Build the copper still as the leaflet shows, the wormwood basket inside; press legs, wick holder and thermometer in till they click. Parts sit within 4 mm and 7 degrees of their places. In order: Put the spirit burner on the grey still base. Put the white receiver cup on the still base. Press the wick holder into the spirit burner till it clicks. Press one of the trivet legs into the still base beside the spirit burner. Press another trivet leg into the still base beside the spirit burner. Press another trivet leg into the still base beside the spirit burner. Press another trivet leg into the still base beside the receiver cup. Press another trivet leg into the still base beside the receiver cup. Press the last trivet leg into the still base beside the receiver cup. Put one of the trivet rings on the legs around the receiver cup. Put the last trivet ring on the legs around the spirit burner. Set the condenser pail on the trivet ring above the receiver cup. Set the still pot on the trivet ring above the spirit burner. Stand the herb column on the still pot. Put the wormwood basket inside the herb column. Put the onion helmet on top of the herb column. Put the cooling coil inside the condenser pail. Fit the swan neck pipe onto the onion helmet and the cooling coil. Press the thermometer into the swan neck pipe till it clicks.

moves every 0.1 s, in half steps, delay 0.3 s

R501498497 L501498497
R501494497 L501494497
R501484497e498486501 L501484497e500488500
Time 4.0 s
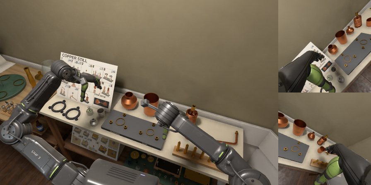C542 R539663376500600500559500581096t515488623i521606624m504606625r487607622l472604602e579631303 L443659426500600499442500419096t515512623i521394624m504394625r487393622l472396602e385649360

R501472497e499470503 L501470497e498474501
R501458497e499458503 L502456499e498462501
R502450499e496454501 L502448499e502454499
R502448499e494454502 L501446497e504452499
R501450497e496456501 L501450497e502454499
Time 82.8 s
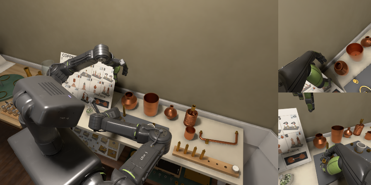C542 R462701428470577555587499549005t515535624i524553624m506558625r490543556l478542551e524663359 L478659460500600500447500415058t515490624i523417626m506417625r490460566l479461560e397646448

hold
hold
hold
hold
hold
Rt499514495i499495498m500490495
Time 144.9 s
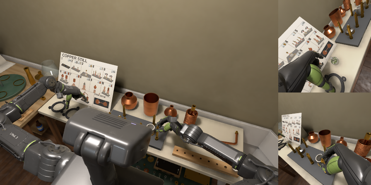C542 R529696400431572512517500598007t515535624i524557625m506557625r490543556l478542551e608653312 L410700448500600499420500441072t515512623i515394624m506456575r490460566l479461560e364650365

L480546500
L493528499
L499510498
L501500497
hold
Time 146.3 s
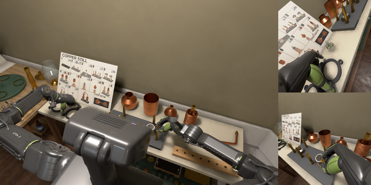C542 R529696400431572512517500598007t515535624i524557625m506557625r490543556l478542551e608653312 L399717449500600499418499443072t515512623i515394624m506456575r490460566l479461560e364653366

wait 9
R500500500
R498504501
R498506501
R500506500
R502506499
R503506497503500501500
R504506494505500502500
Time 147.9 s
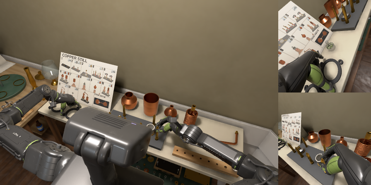C542 R529697400431572512517500598007t515535624i524557625m506557625r490543556l478542551e608654313 L399717450500600500418499443072t515512623i515394624m506456575r490460566l479461560e364653366

R504506494506500504500
R502508495
R503508497
R501508497
R501506497
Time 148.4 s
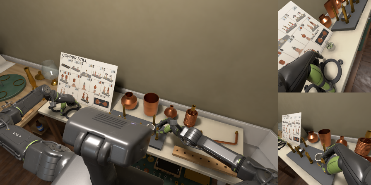C542 R529700400430570514517498598007t515535624i524557625m506557625r490543556l478542551e608656311 L399717449500600500418499443072t515512623i515394624m506456575r490460566l479461560e364653366

R501504497
R501498497t500513496i498493497m500493497
hold
hold
hold
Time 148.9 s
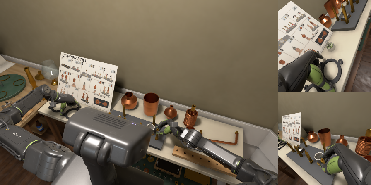C542 R529701400430570514517497598007t516535624i524557625m506557625r490543556l478542551e608658311 L399717449500600500418499443072t515512623i515394624m506456575r490460566l479461560e364653366

hold
R501498497
Rt500514495
Rt502524490i498488495m499489494l500500501
Rt503531486i498484493m498485492
R501502497t503531486
R501510497502502499500i497484493m499484492
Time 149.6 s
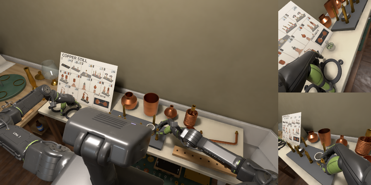C542 R529701400430570514517498598007t515535624i523557625m507557625r490543556l478542551e608657311 L399717450500600500418499443072t515512623i515394624m506456575r490460566l479461560e364653366

R501516497m502484491
R502522495i495484493m503484491
R500522496
Rt497529486m496485493l500500499
R498506496
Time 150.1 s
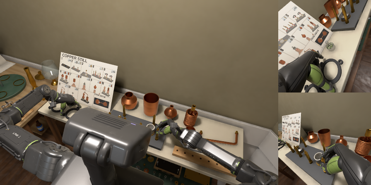C542 R529702400430570516518496598005t518537624i525557625m506557625r490543556l478542551e608659311 L399717449500600500418499443072t515512623i515394624m506456575r490460566l479461560e364653366

R500496496
R501494497
R502496499m500484492
hold
hold
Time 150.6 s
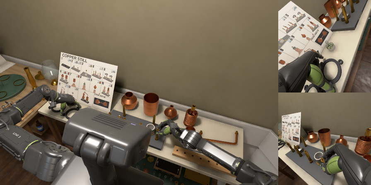C542 R529702399430570515518497598006t517537624i521558625m505557625r490543556l478542550e608659311 L399717449500600500418499443072t515512623i515394624m506456575r490460566l479461560e364653366

hold
hold
Rt499529486m502484491
hold
hold
hold
hold
hold
hold
Rt498529486
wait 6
Rt497529486m502483491
hold
Rm500485492
Rt495530486m497489495
Rm498488494
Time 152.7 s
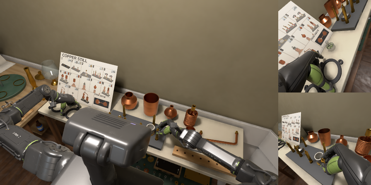C542 R529702400430570515518497598006t515535624i521557625m507556625r490543556l478542550e608659311 L399717449500600500418499443072t515512623i515394624m506456575r490460566l479461560e364653366

Rm500486493
hold
hold
hold
hold
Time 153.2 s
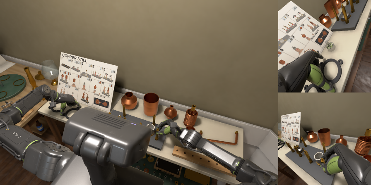C542 R529702400430570515518497598006t515535624i521557625m507556625r490543556l478542550e608659311 L399717450500600500418499443072t515512623i515394624m506456575r490460566l479461560e364653366

hold
hold
L504496494500502500500
L507496491
L506498493501502502500
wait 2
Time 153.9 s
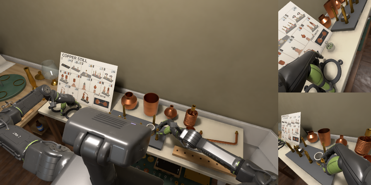C542 R529702400430570515518497598006t515535624i521557625m507556625r490543556l478542550e608659311 L399717449500600499417499444072t515512623i515394624m506456575r490460566l479461560e364653366

L501496497
hold
L501498497
L501502497
L501506497
L501508497
L501508497
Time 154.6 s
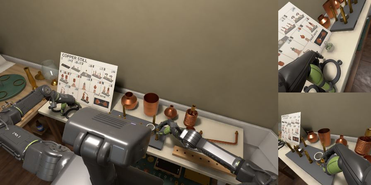C542 R529702400430570515518497598006t515535624i521557625m507556625r490543556l478542550e608659311 L400717449499600500417499445072t515512623i515394624m506456575r490460566l479461560e364653366

L501508497
L501508497
L501508497
L501508497
L501508497
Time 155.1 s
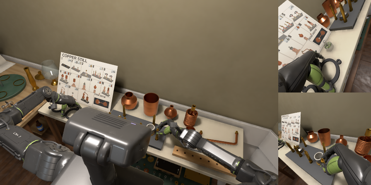C542 R529702400430570515518497598006t515535624i521557625m507556625r490543556l478542550e608659311 L399720449499600500417499445072t515512623i515394624m506456575r490460566l479461560e364653366

L503508497
L503508497
L501508497
R501498497 L501496497
hold
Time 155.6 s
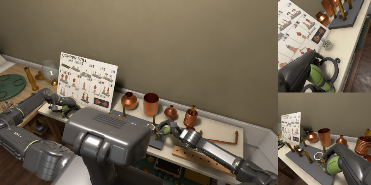C542 R529702400430570515518497598006t514535624i521557625m507556625r490543556l478542550e608659311 L399723449499600500417499445072t515512623i515394624m506456575r490460566l479461560e365654367

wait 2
L501498497
hold
Lt500498501i500504502
Lt500495501i500511502
Li500510502
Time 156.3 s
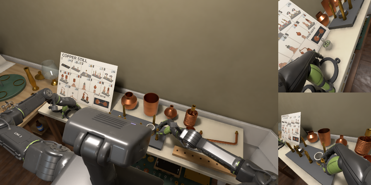C542 R529702400430570515518497598006t514535624i521557625m507556625r490543556l478542550e608659311 L399723449499600500417499445072t515512623i515394623m506456575r490460566l479461560e365654367

Lt500493501i500503500
Lt500497501i500497499
Lt500491503i500503501m500500498r500500499l500500499
Lt500492503m500500497r500500497l500500498
Lt500494502i500505501m500500497l500500497
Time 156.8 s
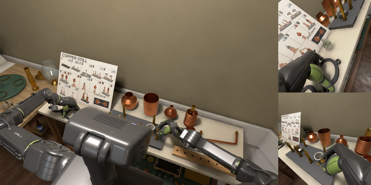C542 R529702400430570515518497598006t514535624i521557625m507556625r490543556l478542550e608659311 L400722449500600500417500445065t515509623i515402626m506456575r490460566l479461560e365654367

Li500506501m500500497
Lr500499498
Lt500493502i500509502m500500498l500500499
Lt500491501i500510502m500500498r500499498l500499498
Lt500490502i501512502m500500498r500499498
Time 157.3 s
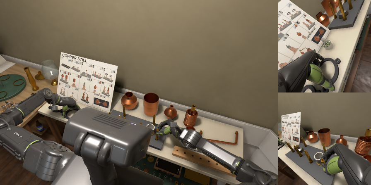C542 R529702400430570515518497598006t514535624i521557625m507556625r490543556l478542550e608659311 L400722449499600500417499445063t515507625i515401626m506456571r490460563l479460557e365654367

hold
Lt500488502i501514502m500500498r500500498l500500499
Lt500486502i501515503r500500498l500500498
Lt500485502i501517503m500500498r500499498
L500500496t501484502i501518502
Lt501483502i501520502m500499498r500499499l501499499
L500498496t501482502i501520502m500499498r500500499
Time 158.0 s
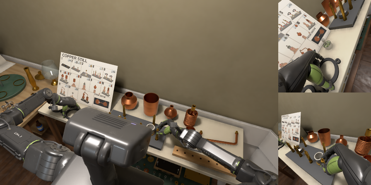C542 R529702400430570515518497598006t514535624i521557625m507556625r490543556l478542550e608659311 L400722449500600500417500445061t515505625i515402626m506456567r490459559l478460554e365654367

Lt501480502i501522502r500500498l500499499
hold
hold
Rt497520492i499488495m499491496 L501486497
Rt499505499i500497499m500498499 L501472497
Rt500499500i500502500m500501500 L507442497
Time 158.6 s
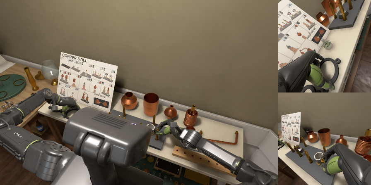C542 R529702400430570515518497598006t514535624i521557625m507556625r490543556l478542550e608659311 L400722449499600500417500445061t515505625i515403626m506455564r490458556l478458552e365654367

Rt500497500i499504500m500503500 L517418493
Rt500494500i500506500m500508500r500500501l500500501 L532408489
R501496497t500493500i501507500m500509500r500498503l501499503 L549410482
R501486497t500496500i502504500m500506500r500499503l501497504 L566420477
R504474498m500502500r500498506l500499504 L580432473
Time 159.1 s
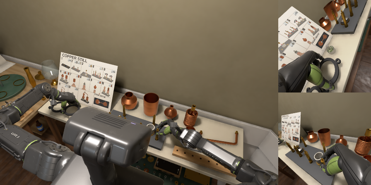C542 R529702400430570515518497598012t515532624i521560625m507559625r490543556l478542550e608659311 L402710448499600500417499445061t515505625i515403626m506455564r490458556l478458552e363651365

R515462500r500499504l500499503 L589448469
R529456501499502498500t500494500i501507500m500505500r500500504 L593460469
R545472503496508491500t500482500i500518500m500517500r500500502l501500502 L597470468
R554492505491514484500t500481500i500520500m500519500r500500502 L599476467
R555502507489520479500r500500502l501500502 L598484465499500498500
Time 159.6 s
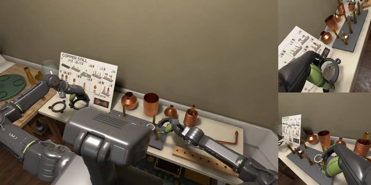C542 R532695400431570515519497598026t515526624i523567625m507568625r490541563l478539556e609654309 L424692441498600500417499445061t515505625i515403626m506455564r490458556l478458552e364650366

R551504507488522477500r500500502l500500502 L599488467
R548502506487522475500r500499501 L601490466e537520547
R548504506487522475500l500500501 L601488466
R548504506487522475500 L600488464500502500500
R548506506487522475500e490476524 L600490464
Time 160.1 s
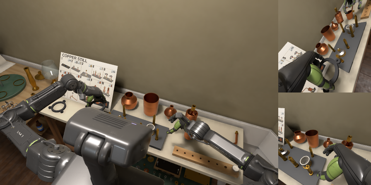C542 R545695402446582518533502594064t514508624i523587625m507586625r490541566l479539559e610650309 L448688433499600500417499445061t515505625i515403626m506455564r490458556l478458552e369655374

R548506506487524475500 L601490466
R546508507487524475500 L599490467
R546510507487522475500 L599490467
R547510508488520477500 L599490467
R549514508490516482500 L600494464
